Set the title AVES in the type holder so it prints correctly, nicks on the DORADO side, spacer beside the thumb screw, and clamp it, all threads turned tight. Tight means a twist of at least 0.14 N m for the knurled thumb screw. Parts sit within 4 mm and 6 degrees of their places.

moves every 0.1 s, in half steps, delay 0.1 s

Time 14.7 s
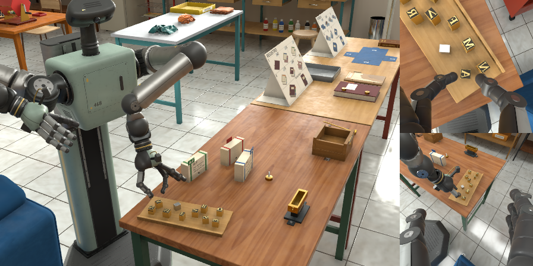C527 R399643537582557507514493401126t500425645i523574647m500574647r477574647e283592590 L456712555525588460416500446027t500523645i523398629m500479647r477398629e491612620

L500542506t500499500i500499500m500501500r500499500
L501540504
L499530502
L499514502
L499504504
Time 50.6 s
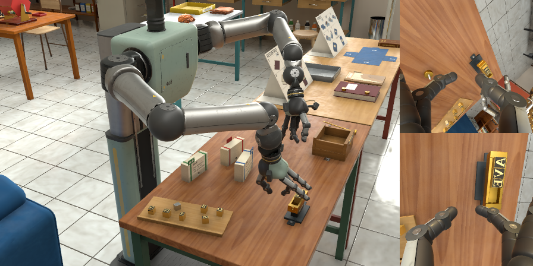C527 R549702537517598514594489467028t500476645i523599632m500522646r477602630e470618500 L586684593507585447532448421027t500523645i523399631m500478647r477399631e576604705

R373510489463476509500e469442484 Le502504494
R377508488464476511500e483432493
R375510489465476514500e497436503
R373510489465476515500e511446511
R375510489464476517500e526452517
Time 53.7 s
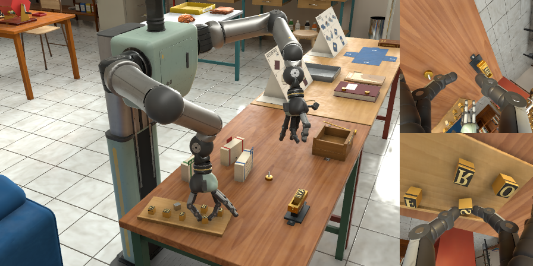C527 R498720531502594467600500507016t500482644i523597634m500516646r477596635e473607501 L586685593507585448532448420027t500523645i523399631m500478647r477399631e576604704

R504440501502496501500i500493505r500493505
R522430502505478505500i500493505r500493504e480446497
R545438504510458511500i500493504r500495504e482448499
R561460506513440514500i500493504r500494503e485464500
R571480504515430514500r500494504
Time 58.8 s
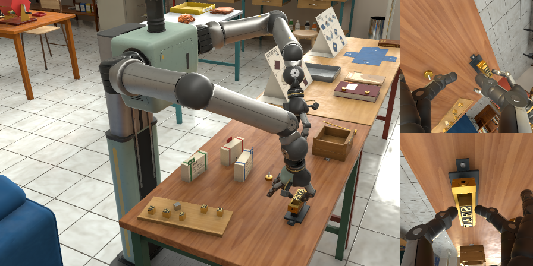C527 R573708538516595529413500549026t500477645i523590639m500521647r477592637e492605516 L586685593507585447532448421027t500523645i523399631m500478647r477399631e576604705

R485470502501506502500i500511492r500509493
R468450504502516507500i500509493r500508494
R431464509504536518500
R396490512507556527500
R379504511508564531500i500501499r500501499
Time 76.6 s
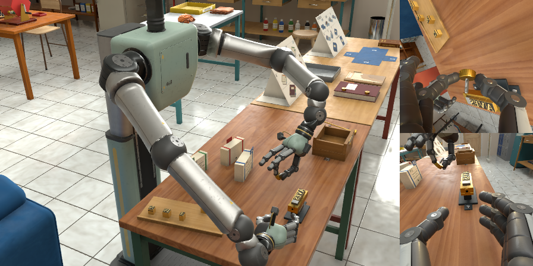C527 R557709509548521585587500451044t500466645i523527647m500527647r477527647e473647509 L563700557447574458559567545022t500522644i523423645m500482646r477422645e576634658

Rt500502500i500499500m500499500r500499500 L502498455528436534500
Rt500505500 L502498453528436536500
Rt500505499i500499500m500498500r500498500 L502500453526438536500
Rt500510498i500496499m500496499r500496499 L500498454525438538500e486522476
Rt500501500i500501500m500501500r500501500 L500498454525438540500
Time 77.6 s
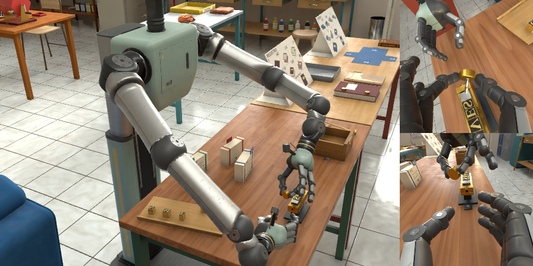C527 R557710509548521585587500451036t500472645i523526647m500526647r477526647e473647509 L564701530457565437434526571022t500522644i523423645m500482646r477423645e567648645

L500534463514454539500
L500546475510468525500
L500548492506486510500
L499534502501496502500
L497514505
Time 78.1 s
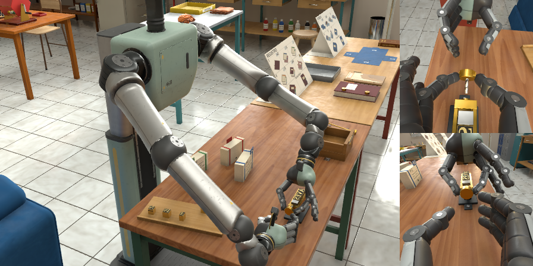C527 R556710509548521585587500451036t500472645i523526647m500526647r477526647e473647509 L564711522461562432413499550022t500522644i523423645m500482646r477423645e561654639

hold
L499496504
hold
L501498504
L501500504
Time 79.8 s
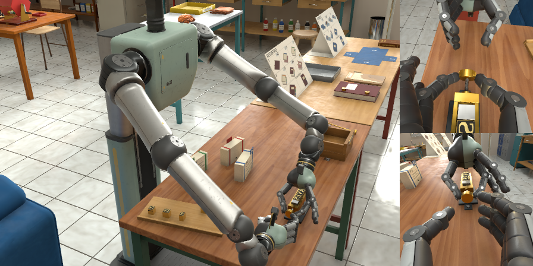C527 R556709509548521585587500451036t500472645i523526647m500526647r477526647e473647509 L566713524461562432413500549022t500522644i523423645m500482646r477423645e561655641

hold
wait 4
L498496506
hold
hold
Lt500486495m500522490
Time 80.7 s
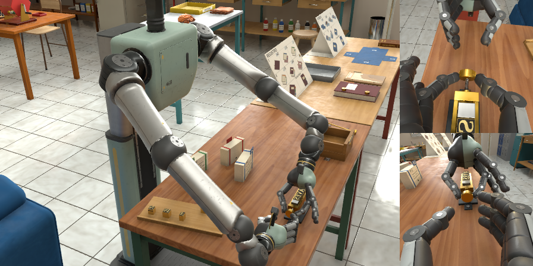C527 R556710509548521585587500451036t500472645i523526647m500526647r477526647e473647509 L566713525461562432413500549022t500522644i523423645m500482646r477423645e561655641

hold
L500498508
L503498511
L505498514
L505496514499500502500
L502498509505500512500
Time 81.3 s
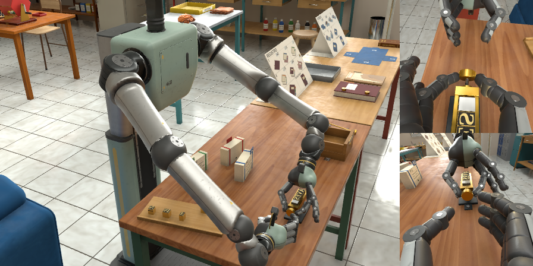C527 R557709509548521585587500451036t500472645i523526647m500526647r477526647e473647509 L567713527461562432413499549022t500522644i523423645m500483646r477423645e562655643

L499498502511500522500
L498500501514500524500
L498498501513500522500e471430407
L499496504507500512500
Lt500485495m500523491
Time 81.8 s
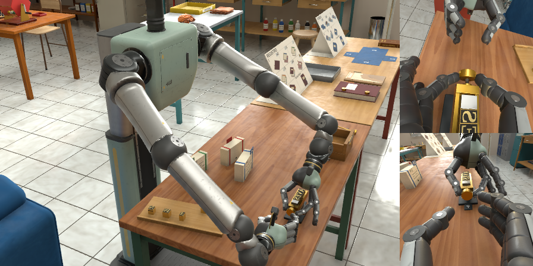C527 R557709509548521585587500451036t500472645i523526647m500526647r477526647e473647510 L567713526450560438415479548021t500522644i523423645m500483646r477423645e558643626

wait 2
Lt500489497m500516494
Lt500496499m500505498
Lt500500499m500499500
hold
L495496505t500500499m500499500
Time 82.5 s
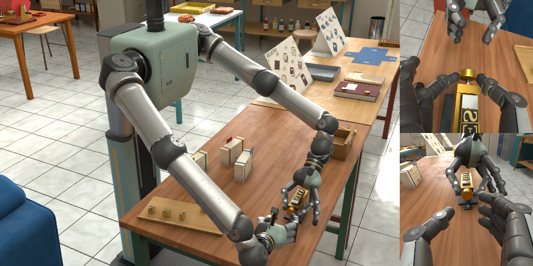C527 R556709509548521585587500451036t500472645i523526647m500526647r477526647e473647510 L568713526450560438415479548025t500525644i523423645m500482646r477423645e558642626

Lt500501500m500499500
Lt500503500m500496500
Lt500506500i500491495m500492500r500491495
Lt500506500i500486492r500486492
Lt500503500i500486492r500486492
Lt500500501i500484490r500484490
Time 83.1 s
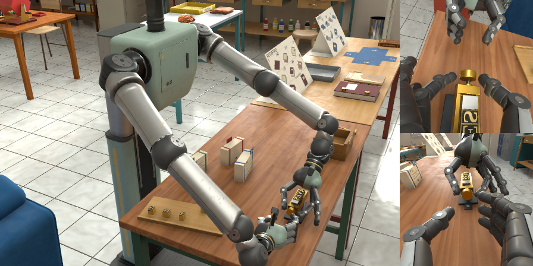C527 R556710509548521585587500451036t500472645i523526647m500526647r477526647e473647510 L568713526450560438415479548037t500530645i523413640m500475647r477413640e558643626

L497494505t500498500i500488492r500488492
L497486505i500491493r500491493
L501458502t500499500
R498496506499500498500 L503438505
R500496508493498488500 L500438516500500494500i500498498r500498498
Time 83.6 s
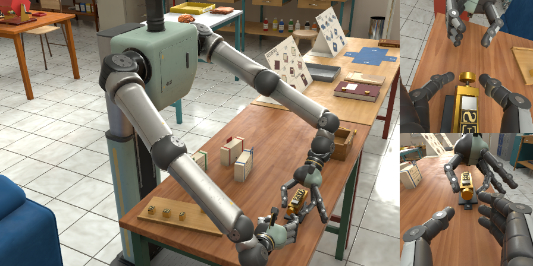C527 R557710509548521585587500451036t500472645i523526647m500526647r477526647e473647510 L569707526450560437415479548038t500529645i523399630m500473647r477399630e561641629

R501498513489496478500 L496452532501500488500r500499499e526538567
R501498513486494474500 L497456541500500485500e520536563
R501498513485494471500 L496458540500500484500
R501500513483494469500 L490464553502500478500
R501500513482492466500 L485470571503500474500
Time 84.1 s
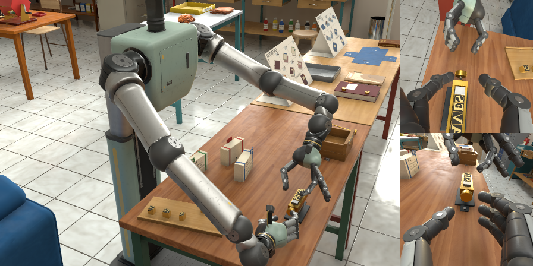C527 R558710511548520585587475457036t500472645i523526647m500526647r477526647e471648508 L568695534459567438412490547038t500529645i523397629m500473647r477398629e567651649

R503500513479490461500 L483470580502500469500
R506500518475490454500 L480466592503500464500
R506502518471490445500 L477462608507500458500e532468598
R506500518468488440500 L478464600508502461500e538440589
R505502520468488440500i500499500 L479472579508502469500e532432565
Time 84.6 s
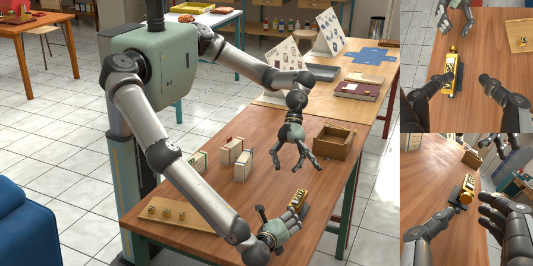C527 R559711514549518585569432475036t500472645i523526647m500526647r477526647e469650509 L565687558485579440413518546038t500529645i523397629m500473647r477398629e574648675

R507504519468488440500 L488484546507502483500e518454532
R508504517468488440500 Le507482506
R508504517468490440500
R508502517468490440500
R509500521469490444500
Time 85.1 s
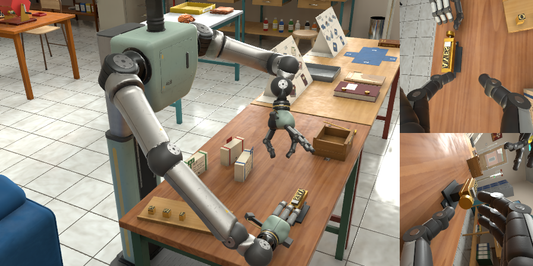C527 R562713518549516586521402506036t500472645i523526647m500526647r477526647e470655512 L563685566493582443416526548038t500529645i523397629m500473647r477398629e576642679

R509500527470490449500
R509502527474492456500 L497498503
R510502525481494464500
R506500518487496478500
hold
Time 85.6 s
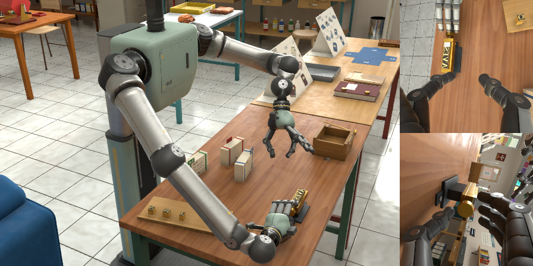C527 R565714524549516586479407529036t500472645i523526647m500526647r477526647e472657515 L563684567493582443416526548038t500529645i523397629m500473647r477398629e576642679

hold
R498496501
hold
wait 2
L498498499
hold
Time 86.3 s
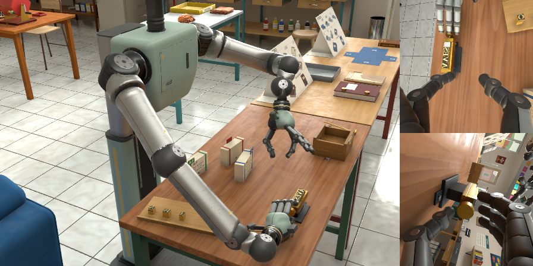C527 R565714524549516586478407530036t500472645i523526647m500526647r477526647e472657515 L563684566493582443416526548038t500529645i523397629m500473647r477398629e576642679

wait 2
Rt500503500i500498500m500497500r500497500
Rt500503499m500498499r500498499
R497498503t500501500i500499500m500499500r500499500
Rt500502500i500499500m500499500r500499500
Rt500506499i500497499m500497500r500497500
Rt500502500i500497500m500498500r500498500
Rt500504500i500495500m500495500r500495500
Rt500499500
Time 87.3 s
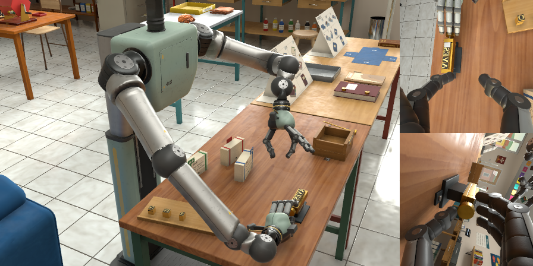C527 R565714524549516586478407530028t500476645i523522646m500523646r477523646e472657515 L563684566493582443416526548038t500529645i523397629m500473647r477398629e576642679

Ri500496500m500496500r500495500
Rt500503499i500499500m500499500r500499500
Rt500512497i500496499m500496499r500497499
Rt500518493i500493497m500492497r500494497
R497496503501500502500t500519493i500492497m500491497r500493497
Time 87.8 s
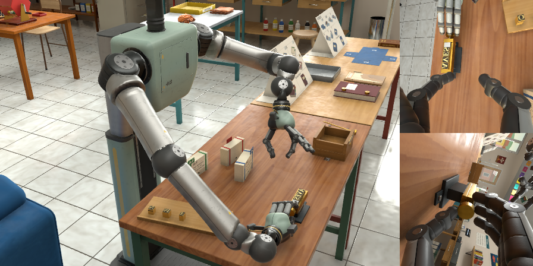C527 R565714524549516586478407530024t500479644i523516646m500520647r477517645e472657515 L563684566493582443416526548038t500529645i523397629m500473647r477398629e576642679

R497494503508502510500i500494498m500489497r500494498
R497494503517506529500t500515495
R495492503537512564500t500514495i500499500r500499500
R497492503551518590500t500513496i500501501m500489497
R497494503556518600500t500512496m500490497r500501501
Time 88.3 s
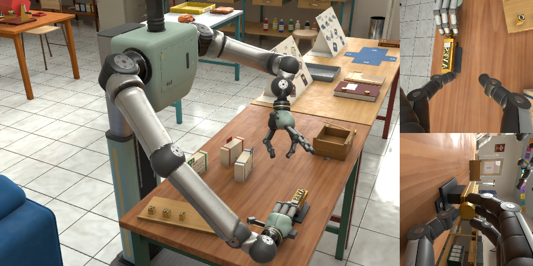C527 R565714524549515586523403504023t500480644i523510644m500521647r477511644e471655512 L563684566493582443416526548038t500529645i523397629m500473647r477398629e576642679

R497494503556518600500t500511496i500502501m500491497r500502501
R497494503558518600500t500510496
R497494503558520602500t500509497i500502500m500492497r500502501e515496506
R497494503556518602500t500508497
R498496501556518600500
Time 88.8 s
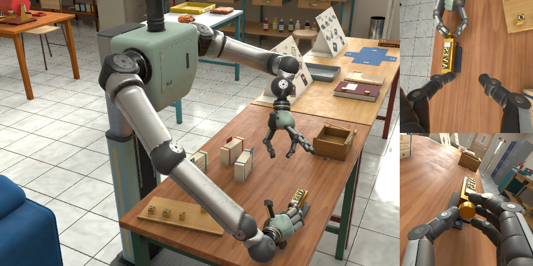C527 R565714524549516586586472456023t500481644i523513645m500521647r477514645e473652512 L563684566493582443416526548038t500529645i523397629m500473647r477398629e576642679

R499496502558520600500t500508498i500499500m500490497
R499496502558520600500i500499500m500489497r500499500e541504534
R499496504558518602500
R499498504551516590500t500505499m500494498
R499498504532510558500t500501500i500501500m500499499r500501500
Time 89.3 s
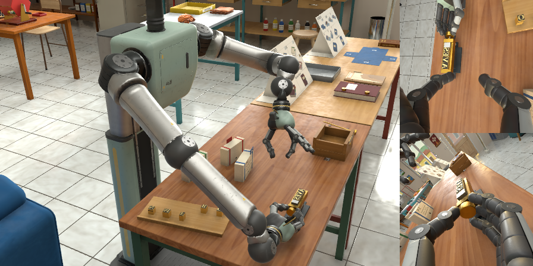C527 R565713524549515586555571456023t500481644i523512645m500522647r477513645e483652520 L563684566493582443416526548038t500529645i523397629m500473647r477398629e576642679

R497498503512504524500t500499500m500500499
R497500503498500499500t500498500i500502500m500500499r500502500
R497500505482496473500i500502500m500501500r500502500
R495500505463488436500t500498500i500502500r500502500
R495498503448482409500t500496499i500505500m500504500r500505500
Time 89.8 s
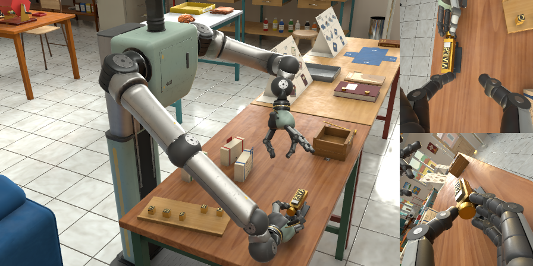C527 R566714525549515586565559452027t500479644i523514645m500523647r477515645e482652519 L563684566493582443416526548038t500529645i523397629m500473647r477398629e576642679

R495498503442482400500t500495499
R496496501442482398500t500496500m500502500
R496496501442482398500t500498501i500506501m500499500r500505501
R497498503442482400500t500499501i500506502m500499500r500505501
R497498503440482399500r500505501
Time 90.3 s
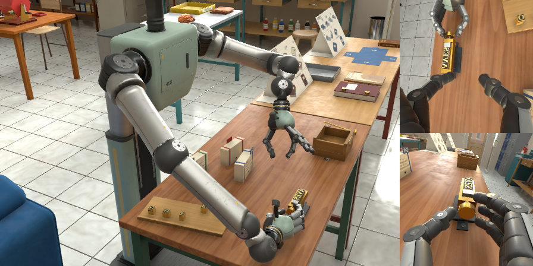C527 R565714524549516586581455462033t500474644i523521645m500525647r477522646e473652512 L563684566493582443416526548038t500529645i523397629m500473647r477398629e576642679

R497498503442482398500i500503501
R498498501442482398500
R497498503442482400500t500502500i500498500m500497500r500498500
R498496501442482400500t500504500i500495500m500495500r500496500
R498496501449484412500t500504500m500495500e516524527
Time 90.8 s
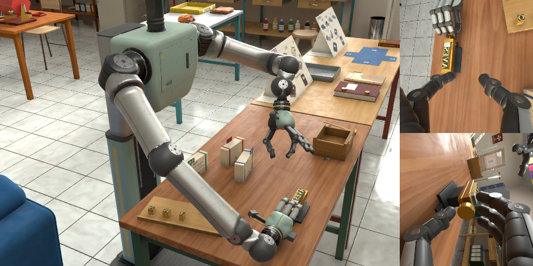C527 R565714524549516586507401514030t500475645i523522646m500523647r477523646e471655512 L563684566493582443416526548038t500529645i523397629m500473647r477398629e576642679

R499496504468490442500t500504500i500495500m500495500r500496500
R498496506486496476500t500499500m500495500r500496500
R497496503502500501500t500502500i500499500m500499500r500501500
R497496503518504527500t500509497i500497499m500496498r500498499
R499498504537512564500t500517494i500494498m500493497r500495498
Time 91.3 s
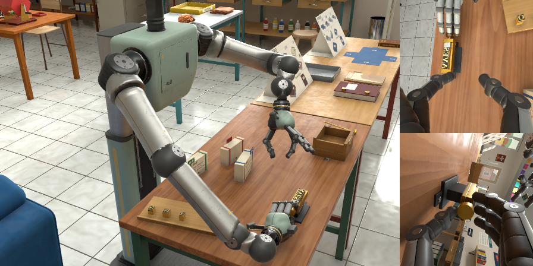C527 R565714525549515586489404524025t500477645i523518646m500520647r477519646e472657515 L563684566493582443416526548038t500529645i523397629m500473647r477398629e576642679

R498496501551518590500t500519493i500493497m500491497r500492498
R498494501556520600500i500493498m500489497
R498492501558518602500t500515495i500496499m500487497 L498498501
R498492501558518602500t500513495m500488497
R499494502558518602500t500511496i500501500r500501500e520496510
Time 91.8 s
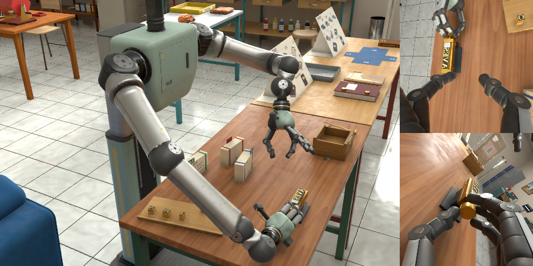C527 R565714525549515586570434472023t500481644i523510644m500521647r477512644e472653512 L563684566493582443416526548038t500529645i523397629m500473647r477398629e576642679

R499494502558520600500t500509497i500502501m500488497
R499494502558520600500t500508498i500503501m500489497r500502501
R499496502556518600500t500507498r500502501
R499496502558518602500t500506498
R499498502558518602500t500505498m500490496
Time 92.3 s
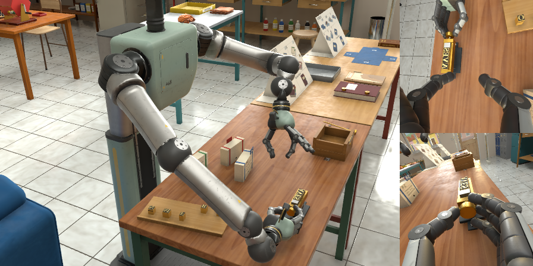C527 R565713524549515586578537449022t500481644i523512645m500522648r477514645e479652516 L563684566493582443416526548038t500529645i523397629m500473647r477398629e576642678

R499498504548516585500t500504499i500501501r500501501
R499498504525508546500
Rt500505499r500501500
R497498503499500502500
hold
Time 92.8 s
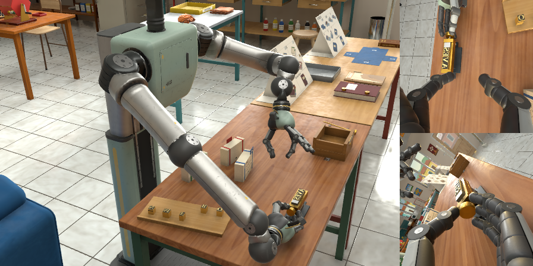C527 R565713524549515586551574457023t500481644i523513645m500521647r477515645e484653521 L563684566493582443416526548038t500529645i523397629m500473647r477398629e576642678

hold
R497498505504502507500t500503499m500494498
R497498505509504515500t500501500m500499500
R497498505501502504500t500499500i500501500m500501500
R497498505488496482500r500501500
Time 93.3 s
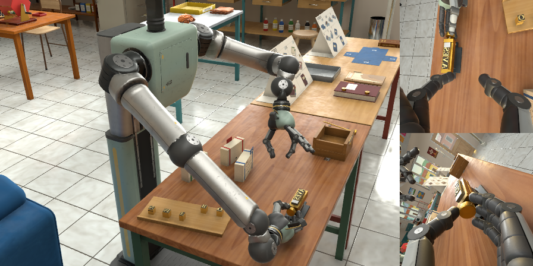C527 R565714524549516586547578459024t500480644i523513646m500522648r477515645e484652521 L563684566493582443416526548038t500529645i523397629m500473647r477398629e576642679

R497498503469490446500t500499500i500502500m500501500r500502500
R497498503452484415500t500499500i500502500m500501500
R496496501443482402500t500496500i500505500m500504500r500505500
R495496503440482397500t500494500i500509501r500507501
R498496501440482397500m500502499r500507501
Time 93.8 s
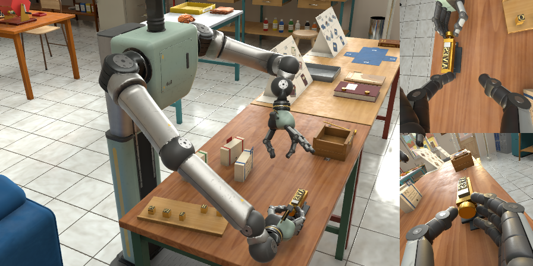C527 R565714525549516586587504450031t500476644i523518646m500525648r477520645e476652514 L563684566493582443416526548038t500529645i523397629m500473647r477398629e576642679

R497496503442482400500t500497500i500506501m500500499
R497496503442482400500
R498498501444482400500i500502500
R498498501442480400500
R497498503442480398500t500501500i500498500m500498500r500499500
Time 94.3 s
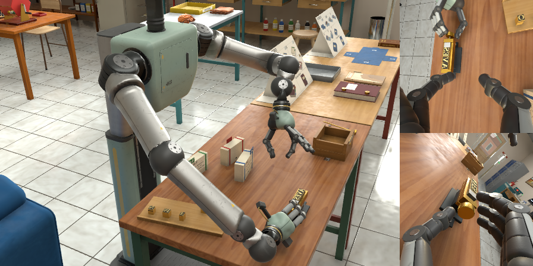C527 R565714525549516586549413489034t500473644i523524647m500525647r477524646e471653511 L563684566493582443416526548038t500529645i523397629m500473647r477398629e576642679

R498496501442482398500t500504500i500495500m500495500r500496500
R497498503445484405500
R497496503460488431500i500495500m500495500r500496500e513520522
R499498504480494466500t500499500i500496500m500495500r500496500
R499496504498498493500t500501500i500499500m500499500r500501500
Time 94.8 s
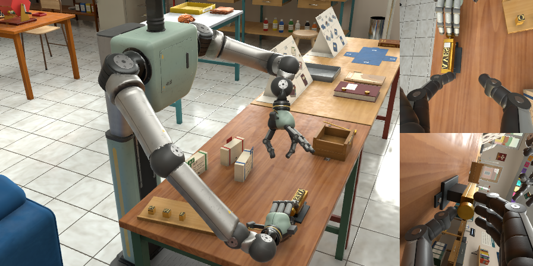C527 R565714525549516586480407529026t500476645i523519647m500520647r477520646e472657514 L563684566493582443416526548038t500529645i523397629m500473647r477398629e576642679

R497496503512504518500t500508498i500497499m500496499r500498500
R497496503531512554500t500515495i500494497m500493497r500495498
R498496501550516586500t500518493i500492497m500491496r500492497
R498496501557518598500t500516494m500490497
R498494501558518600500t500516494i500496499m500488496r500495499
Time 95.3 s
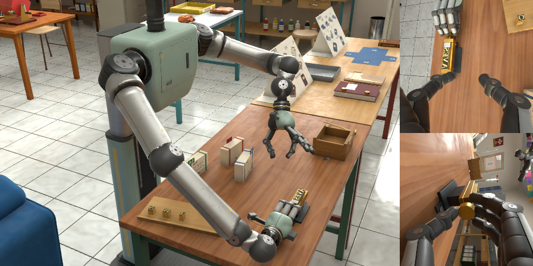C527 R565714525549515586535406496023t500480644i523511644m500521646r477513644e471654512 L563685566493582443416526548038t500529645i523397629m500473647r477398629e576642679

R498494501558518602500t500514495m500487496
R499494502556518602500m500486496
R499494502556518602500t500512496
R499494502556520600500t500511496m500486496r500501500e530498518
R500496500558520600500t500509497i500501501r500501501
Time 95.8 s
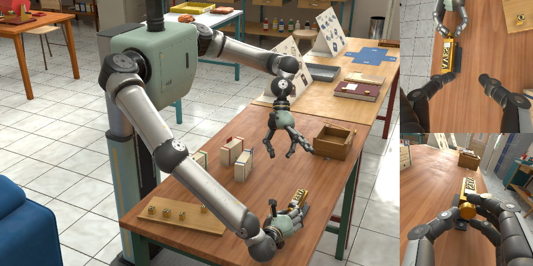C527 R565714525549515586587488452022t500482643i523510643m500522647r477511644e475652514 L563684566493582443416526548038t500529645i523397629m500473647r477398629e576642679

R499496502558518600500t500508498m500487496r500502501e543502534
R499496502558518602500t500507498i500502501
R499498502553518595500t500505499i500501500m500491497
R499498504538512568500t500501500i500500499m500497499
R497498503518506534500t500499500i500499500m500500499r500499500
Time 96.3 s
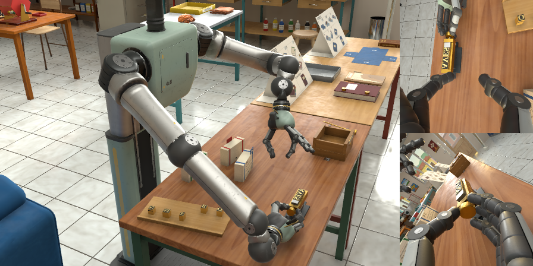C527 R565713524549515586551575458023t500481644i523511644m500522648r477512644e484653521 L563684566493582443416526548038t500529645i523397629m500473647r477398629e576642678

R498498506502502507500i500501500m500501500r500500499
R497498503488498482500t500499500r500501500
R497498503469490446500t500499500i500502500m500501500r500502500
R497498505450484414500t500497500i500503500m500503500r500504501
R495498505441482402500t500494500i500508501r500509501
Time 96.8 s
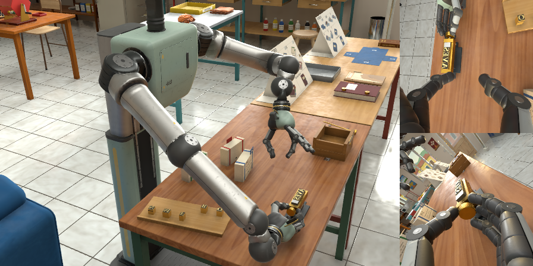C527 R566714525549515586573546450028t500478644i523512644m500524647r477513644e481652518 L563684566493582443416526548038t500529645i523397629m500473647r477398629e576642679

R496498501442482400500t500493501i500510502r500510502
R496498501442480398500t500496501i500510502
R497496503440480399500m500500499r500505501
R497496503442482400500i500504501
R497496503442482398500r500502500
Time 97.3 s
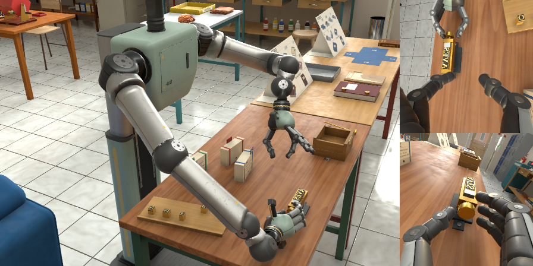C527 R566713525549516586575442468035t500473645i523524646m500525647r477524646e473652512 L563684566493582443416526548038t500529645i523397629m500473647r477398629e576642679

R497498503442482398500
R498498501442482400500t500501500i500499500m500498500r500499500
R498498501442482400500t500505500i500495500m500495500r500496500
R498496501445482405500
R497496503462488432500t500505500i500495500m500495500r500496500
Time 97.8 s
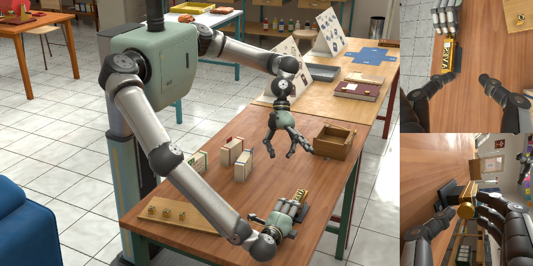C527 R565714525549516586494403522029t500476645i523521647m500522647r477522646e471655512 L563684566493582443416526548038t500529645i523397629m500473647r477398629e576642679

R497498503480494466500t500499500i500496500m500495500r500496500
R499496504497500495500t500501500i500499500m500499500r500501500
R499496504512504518500t500508498i500497499m500497499r500498500
R498498501531510554500t500516495i500494498m500494498r500495499
R497498503550516586500t500520492i500492497m500491497r500492497
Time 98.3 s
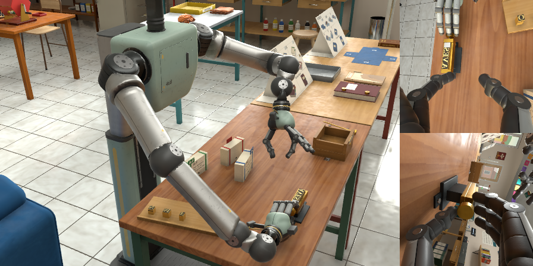C527 R565714525549516586498402519024t500478645i523516646m500520647r477518646e471655513 L563684566493582443416526548038t500529645i523397629m500473647r477398629e576642679

R497494503556518600500t500516494i500494498
R498492501558518600500i500496499m500488497r500495499
R498492501558518600500t500513495r500498500e516496508
R498494501556518600500t500512496i500500501r500500501e518496509
R499494502556518600500t500510497m500489497
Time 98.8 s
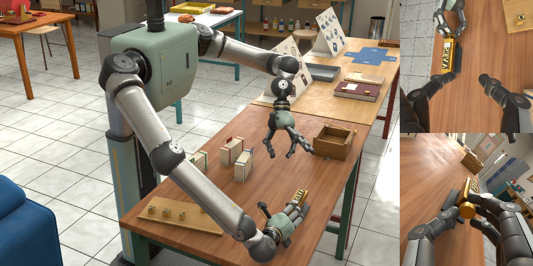C527 R565714525549515586577447466023t500481644i523510644m500521647r477512644e472653512 L563684566493582443416526548038t500529645i523397629m500473647r477398629e576643679

R499494502558520600500t500509498i500502501r500502501
R499496502558520602500t500507498
R499496504558518602500t500506498i500502500m500490496r500502500
R499496504558518602500t500505498i500502500m500493497r500502500
R499498504553518595500t500504499r500502501
